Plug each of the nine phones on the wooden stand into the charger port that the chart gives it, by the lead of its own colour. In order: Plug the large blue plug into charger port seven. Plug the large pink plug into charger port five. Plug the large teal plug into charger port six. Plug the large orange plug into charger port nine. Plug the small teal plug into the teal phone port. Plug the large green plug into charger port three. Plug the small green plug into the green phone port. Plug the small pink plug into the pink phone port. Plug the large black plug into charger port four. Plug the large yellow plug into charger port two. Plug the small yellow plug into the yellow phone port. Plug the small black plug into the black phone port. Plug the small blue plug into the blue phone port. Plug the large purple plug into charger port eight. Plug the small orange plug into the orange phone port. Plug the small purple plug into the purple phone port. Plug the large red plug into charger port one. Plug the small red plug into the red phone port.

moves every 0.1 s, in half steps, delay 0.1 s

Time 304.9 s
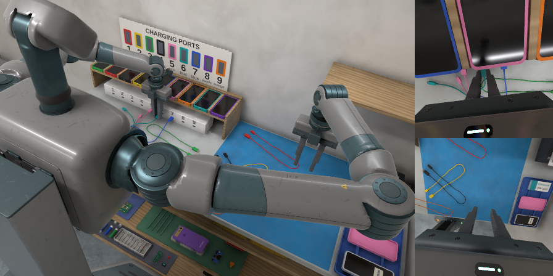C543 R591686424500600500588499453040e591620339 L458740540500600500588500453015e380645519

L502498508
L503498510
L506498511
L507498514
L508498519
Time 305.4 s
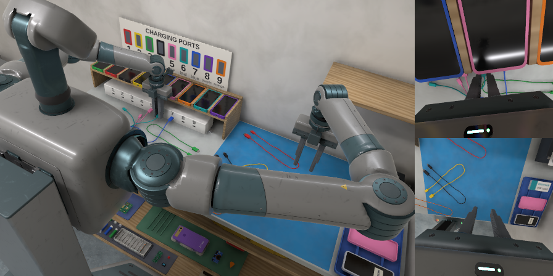C543 R591686424500600500588499453040e591620339 L458740541499600499588500453015e381646519

L509500522
L511500526
hold
hold
L508500520
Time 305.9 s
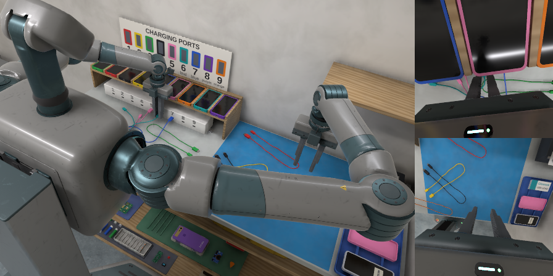C543 R590686423500600500589500453040e591620339 L458740541498600496589500454015e383646519

L506500515
L505500513
L504500512
hold
L504500512
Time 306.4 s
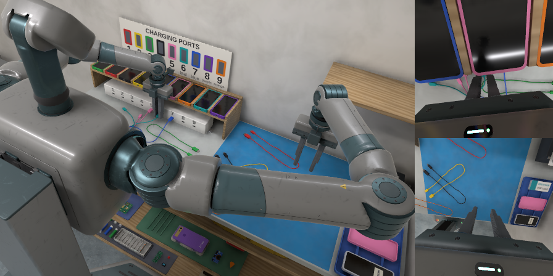C543 R591686424500600500588499453040e591620339 L458740541499600498589500454015e382646519

hold
hold
L503498505
L497498499505500497500
L495498496
L495498491
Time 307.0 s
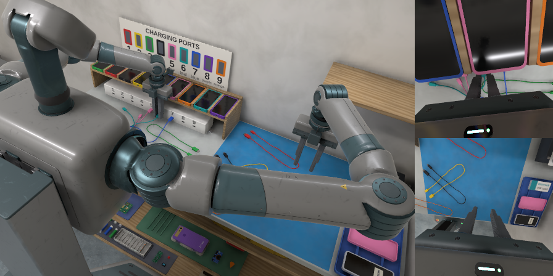C543 R591686424500600500588499453040e591620339 L458740541499600499589500453015e381646519

L494498489500500500500e503494501
L493498488
L494496489
L495498491
hold
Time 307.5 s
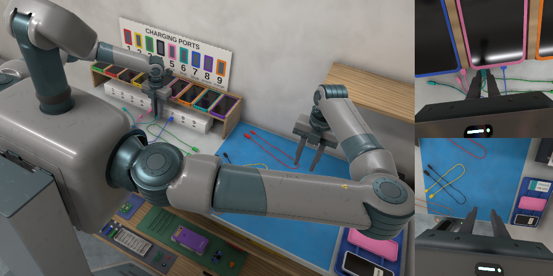C543 R591686424500600500588499453040e591620339 L458740539500600500589500454015e380645519

hold
hold
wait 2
L499498503
L501498506
L502498508
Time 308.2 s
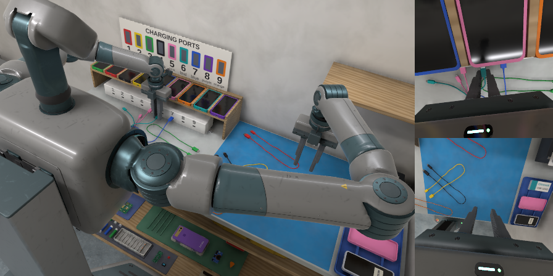C543 R591686424500600500588499453040e591620339 L458740539500600500589500454015e379645519

L502500508
L502500508
L502498508
L505498509
L505498509
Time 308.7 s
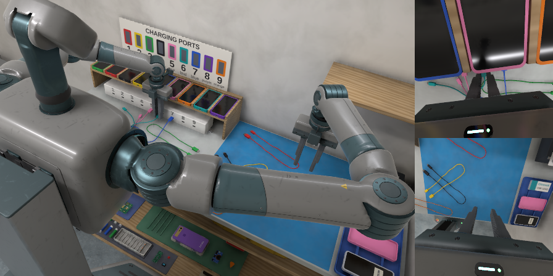C543 R591686424500600500588499453040e591620339 L459740541499600500589500454015e381645519

L507498514
L509498518503502496500
L509498522
L510498524
L511498526
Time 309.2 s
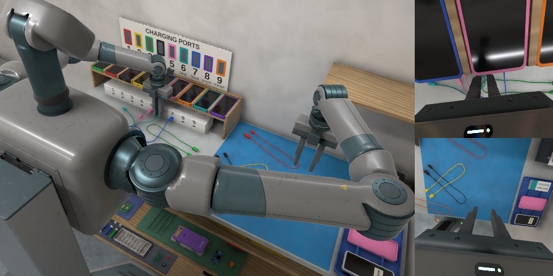C543 R590686424500600500589499453040e591620339 L459740541498600498588500453015e383646519

L510498524
L508500520
L507500514
L506500511
L505498509
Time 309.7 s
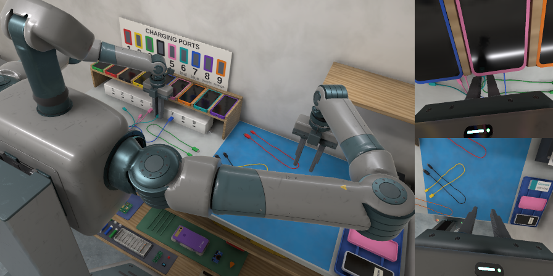C543 R591686424500600500588500453040e591620339 L459740541498600498588500453015e383646519

L505498509
hold
hold
L502498504504500498500
L499498498
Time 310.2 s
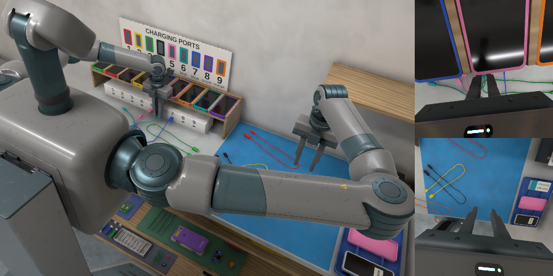C543 R591686424500600500588499453040e591620339 L459740541499600499588501453015e382646519

L497498495
L493498490
L493498488
L493498488
L494498489
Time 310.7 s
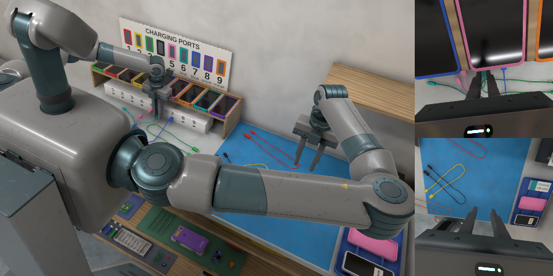C543 R591686424500600500588499453040e591620339 L458740540499600500588501453015e380645519

L495498491
hold
hold
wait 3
L499498503
L502498508499500498500
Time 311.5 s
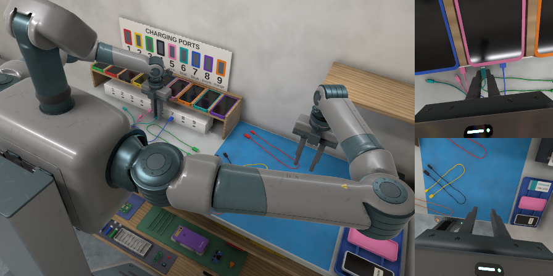C543 R591686424500600500588499453040e591620339 L458740538499600500588501453015e379645519

L503498510
L503498510
L504498507
L504498507
L502498508
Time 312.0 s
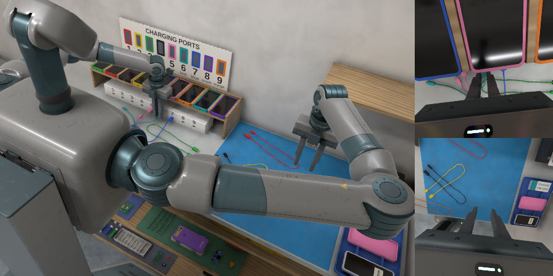C543 R591686424500600500588499453040e591620339 L459740540500600500588500453015e380645519

L504498512
L505498513
L506498515
L507498517
L508498519
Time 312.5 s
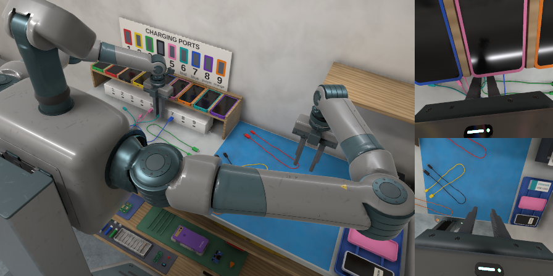C543 R591686424500600500588499453040e591620339 L460740542499600498588500453015e382646519

hold
hold
L500498504e501492502
L497498499
L496498497
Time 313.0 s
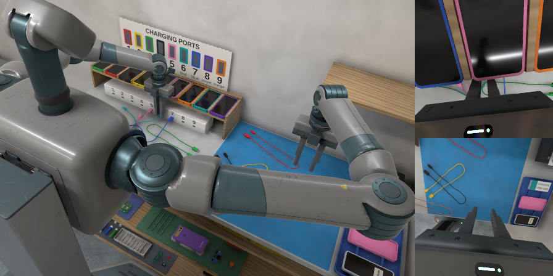C543 R591686424500600500588499453040e591620339 L460740543499600499588500453015e383646519

L495498496
L495498494
hold
hold
hold
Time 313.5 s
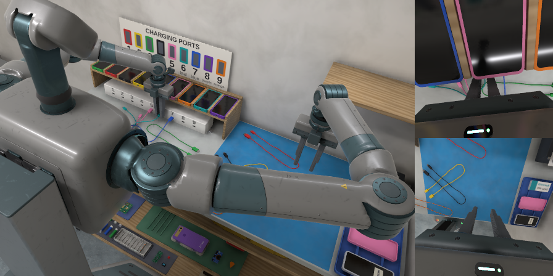C543 R591687424500600500588499453040e591620339 L460740543500600500588500453015e382645519

L495498496500500500512
hold
hold
hold
hold
hold
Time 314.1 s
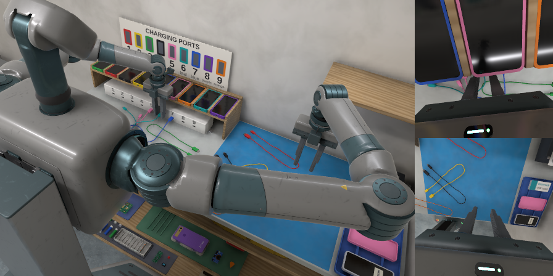C543 R591686424500600500588499453040e591620339 L460740542500600500588500453027e381645519

hold
R473504505500490500500 L495474494
R447512512500482500500 L491444487
R410524522500468500500 L476410472500500500500
R383530530502458499500 L455392458498500501503
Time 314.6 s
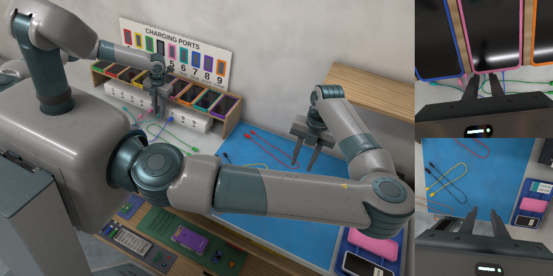C543 R588688425500600499591500458040e591621340 L459736541500600500588500453027e380643520

R362538534500450500500e507494569 L420390463e413436498
R356540535500448500500 L388402475e393440493
R352542537501448502500 L364418490e376450484
R352542537501446502500 L354430498498500501503e366460473
R352542537501446502500 L350436502
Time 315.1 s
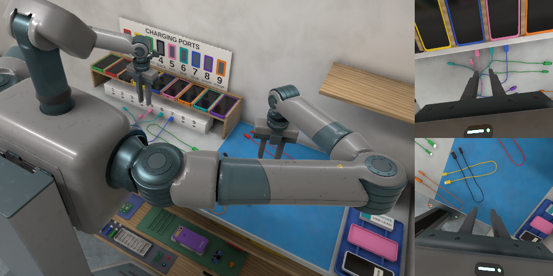C543 R560696433501600500600499491040e592620354 L442715535500600500588500453030e360630519

R352542537499446503500 L348438503
R352542537499446503500 L348436503
R352542537501446502500 L348436503498500501504
R352542537501446502500e455522659 L349436505e382480435
R354542536501448502500e441524662 L349438505e389482430
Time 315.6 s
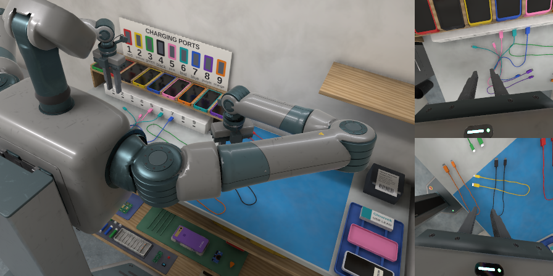C543 R528706441501600499595499532040e589622384 L410702537500600500588500453037e330624509

R354542536501448502500e429528662 L352438503e399488429
R354544536501448502500e416534655 L361442503499500503503e412492431
R356546535501446502500 L387452500
R364550533501448502500 L419464500
R386568528501458502500 L453478497
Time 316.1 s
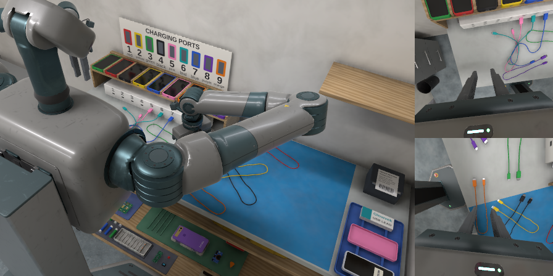C543 R497715450501600499575500566040e573628419 L380689538500600500588500453040e307622493

R415586520501468502500
R449584511501480502500
R477568503
R493542499
R499522498
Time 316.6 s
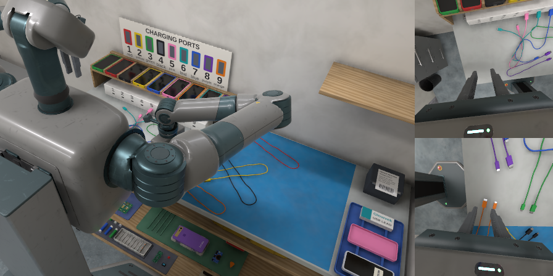C543 R479733454500600499558500582040e558643435 L374687538499600500588500453040e304622490

hold
R501502497 L499498498
hold
hold
hold
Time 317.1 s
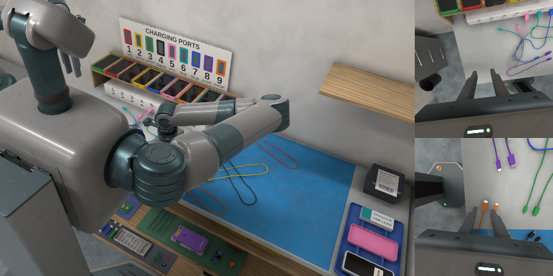C543 R479734454500600500558500582040e558644435 L374687538499600500588500453040e304622490

hold
hold
R503498496 L503498496
R503500496 L504496495
hold
R503500496
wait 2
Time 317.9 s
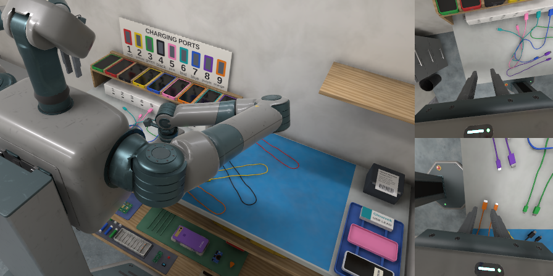C543 R479735454500600500558500582040e558644435 L374687538499600500588500453040e304622490

hold
R500514500500506500491
R500530500500510500485
R500544500500514500500e493530499
R500546500502512499500
R500540500
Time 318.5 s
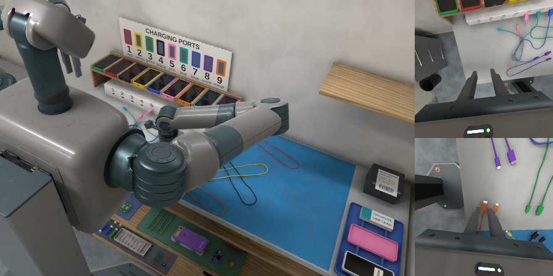C543 R479739454500600499562500579025e558647434 L374687538499600500588500453040e304622490

R501532497
R503520496
hold
hold
hold
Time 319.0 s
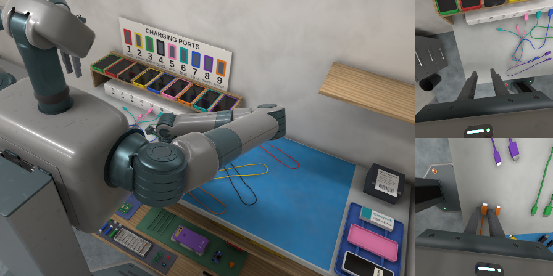C543 R479745454501600500564500577025e557651434 L374687538499600500588500453040e304622490

R499498498500500500475
hold
hold
hold
hold
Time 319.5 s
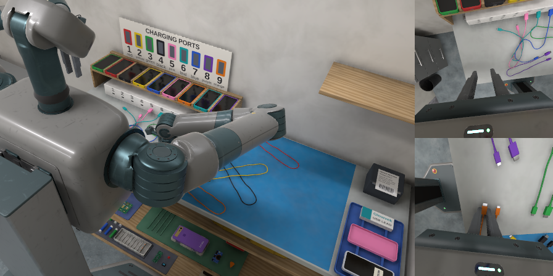C543 R479745455501600500564500577015e557651434 L374687538499600500588500453040e304622490

hold
R485486506500504500500
R464472517500510500500
R432464534500518500500 L501498497
R408462544500524500500
R394458551500528500500
R397450554501530502500e409486564
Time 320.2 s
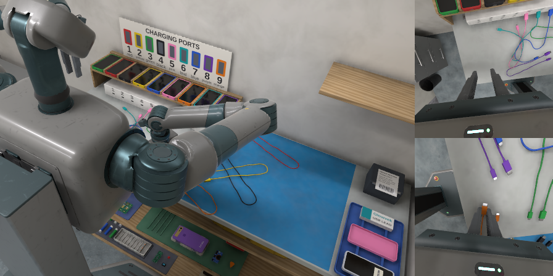C543 R469741460501600500571500571015e549651441 L374687538499600500588500453040e304622490

R442426553503540501500
R494406557503552501500
R549416576501568502500
R584444596501582502500
R601472610500590500500
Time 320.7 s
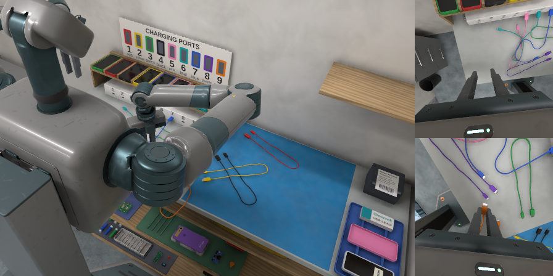C543 R460725473501600500590499543015e540644448 L374687538499600500588500453040e304622490

R607488618502594499500
R608496619502592499500e519496488
R605502619502588499500e505498497
R597520612502572499500
R583542603504554498500
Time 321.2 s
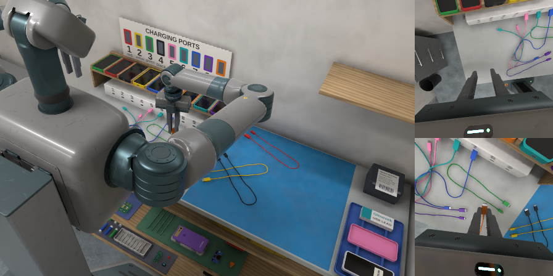C543 R482722498500600499597500477015e547642444 L374687538499600500588500453040e304622490

R563566585504530498500
R543578565504514498500
R523576540
R514562522
R507540510
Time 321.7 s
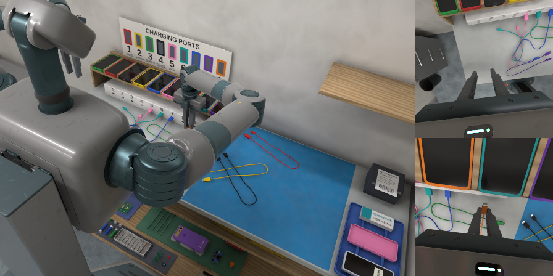C543 R495735516500600499588500453015e541650447 L374687538499600500588500453040e304622490

R504520503
hold
hold
hold
hold
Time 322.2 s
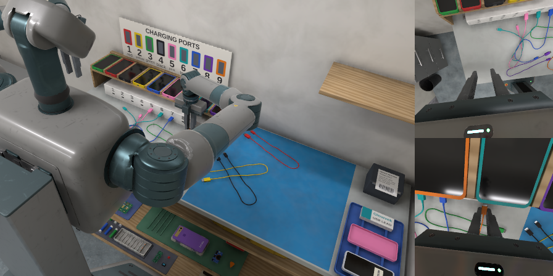C543 R496740518500600500588500453015e539653447 L374687538499600500588500453040e304622490

hold
hold
hold
hold
R504496503
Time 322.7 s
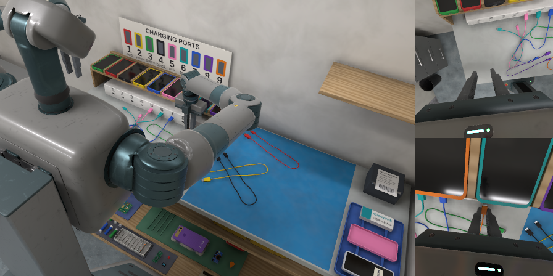C543 R496740518500600500588500453015e539653447 L374687538499600500588500453040e304622490

R505496506
R506496508
R506496508
R505498506
R505498506e487498509
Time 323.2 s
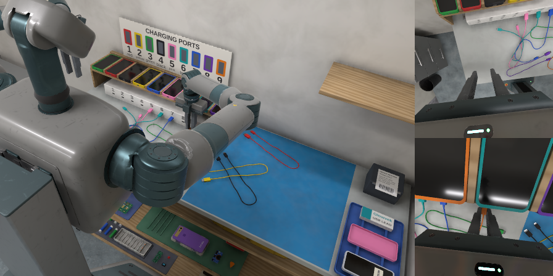C543 R497740519500600500588500453015e539653447 L374687538499600500588500453040e304622490

R505498506e487496509
R507496510
R508498511
R509498513
R510498515
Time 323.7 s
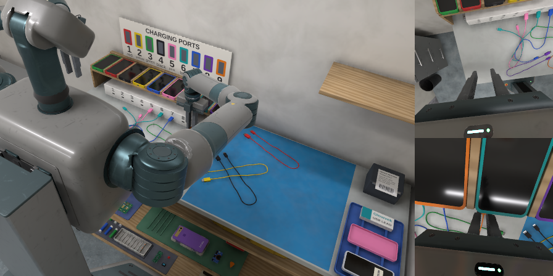C543 R497740521500600499589499454015e537653448 L374687538499600500588500453040e304622490

R511498517
hold
hold
R504498503
R502498499
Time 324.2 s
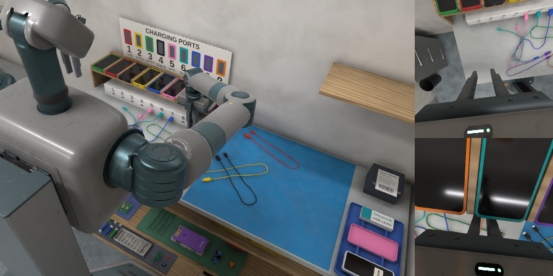C543 R498740522500600498589499453015e535653449 L374687538499600500588500453040e304622490

R500498496
R499498494
R498498492
hold
hold
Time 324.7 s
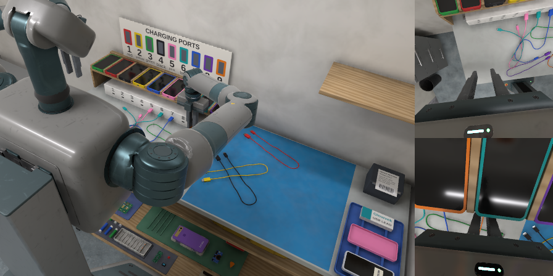C543 R498740522501600500588499453015e537653448 L374687538499600500588500453040e304622490

hold
hold
hold
hold
R499496494498500501512
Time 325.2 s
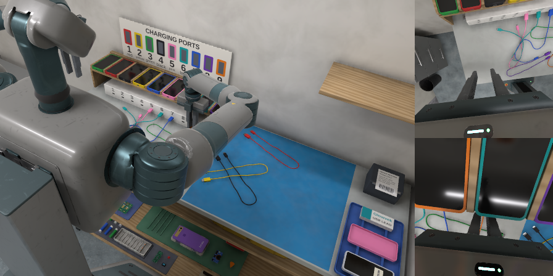C543 R498740522501600500588500453015e537653448 L374687538499600500588500453040e304622490

hold
hold
hold
R501500497
hold
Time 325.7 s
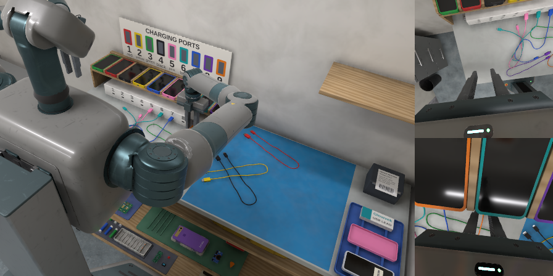C543 R498740522500600500589500453027e537653448 L374687538499600500588500453040e304622490

hold
hold
hold
hold
hold
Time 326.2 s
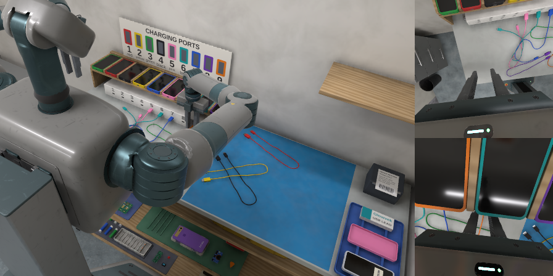C543 R498740522500600500588500453027e537653448 L374687538499600500588500453040e304622490

hold
hold
R498472492 L519504506502484499500
R496442484 L540514515502464499500
R493406461e539446488 L569526529500440500500
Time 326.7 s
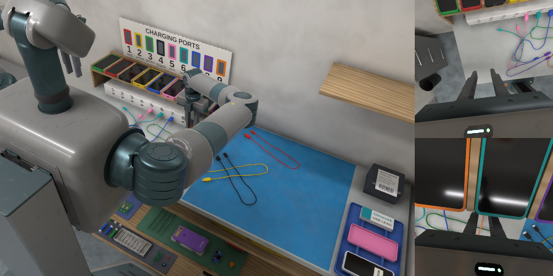C543 R498739522500600500588499453027e537652448 L375687538500600500589500455040e305622490

R500390435e559434476 L590536538500420500500
R530396412e584438454 L606542546500406500500
R566416393500500500503e601450431 L614544549503400501500
R598438385e613460409 L617544551503396501500
R612450382498500501504 L616548550502398499500
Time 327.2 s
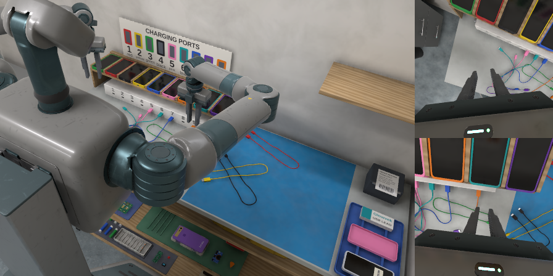C543 R501719508501600501588500453027e553640440 L393695547499600499599501512040e321622503

R618454384 L604562547502406499500
R616456385 L588580539502420499500
R616456385 L559596526504446498500e575542531
R618458384497500499503 L532608513504470498500e550546519
R618458384 L511610503
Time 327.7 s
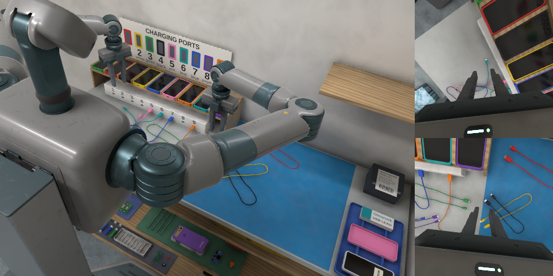C543 R528708482500600501588500453034e579632409 L415712557499600499570501571040e344629515

R618456384e561476362 L502608499502496499500
R618456386498500501500e554472357 L499590498
R618458386498500501503 L499568498
R618460386 L499540498
R617456387 L499518498502500499500
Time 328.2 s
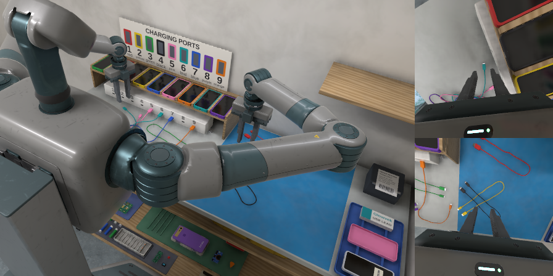C543 R551700460500600501589500453037e589628383 L416732558499600499568501573040e347637515

R617456387
R615458388497500499503e505486371
R614460390e498490377 L499500498
R606460397e492488391
R588466413
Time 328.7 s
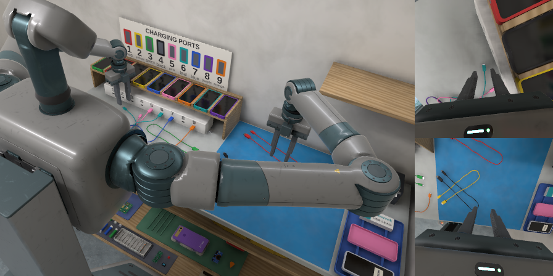C543 R577691436500600500589500454040e592625352 L416734558500600500568500573040e347638515

R563474435
R537486463
hold
R504496495
hold
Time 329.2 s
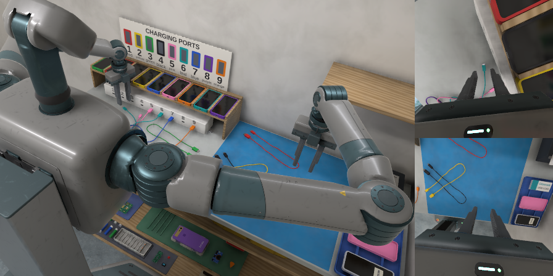C543 R590687424500600500589500454040e591625338 L416734557499600500568500573040e348638515

hold
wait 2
L497498499
R496498500 L496498500
hold
R496498500
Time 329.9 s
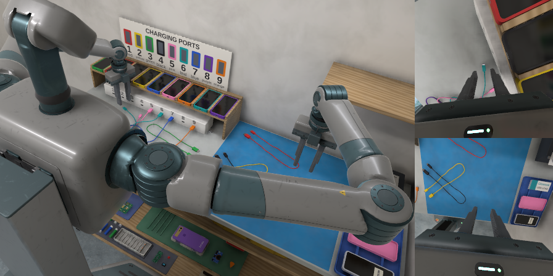C543 R590687424501600500589499454040e591625338 L416734558499600500568500573040e348638515

hold
hold
hold
L499516498500504500487
L499532498500506500481
L501544497500508500500
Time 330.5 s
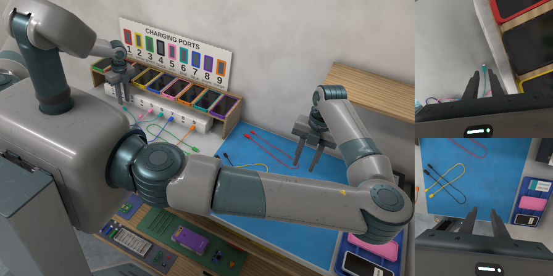C543 R590687424501600500589499454040e591625339 L416736558499600500569501573021e348639515

L499542498
L499536498
L496530497
L499518498
hold
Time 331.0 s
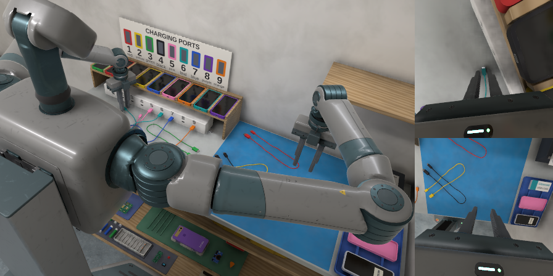C543 R590687424500600500589499454040e591625339 L416744558499600500571501571021e350643515

hold
hold
L497498499500502500479
hold
hold
L499498498
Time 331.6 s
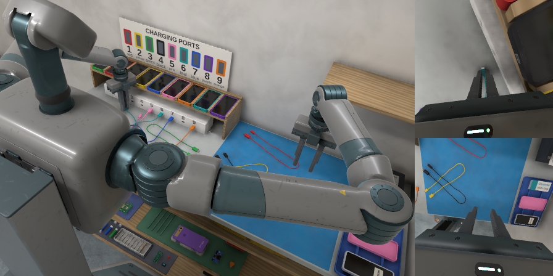C543 R590687424500600500589499454040e591625339 L416745558499600500571501570011e350644515

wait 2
L499474498
L503444496500502500500
L514406488500508500500e493452504
L526380477500518500500e496442505
L538364469500524500500e506434508
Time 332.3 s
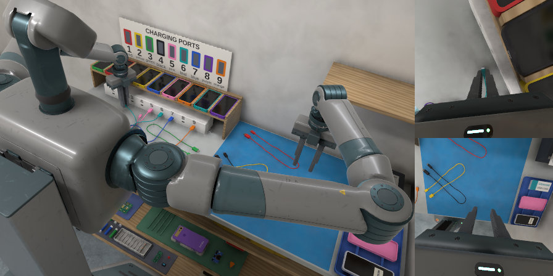C543 R590687424501600500589499454040e591625339 L417737557499600500573500569011e348640515

L548360461498530501500e513436507
L565370452498536501500e531440511
Re500494504 L582386441498544501500e548448513
L602422428498550501500e567464517
Re500508504 L616456419498554501500e587482520
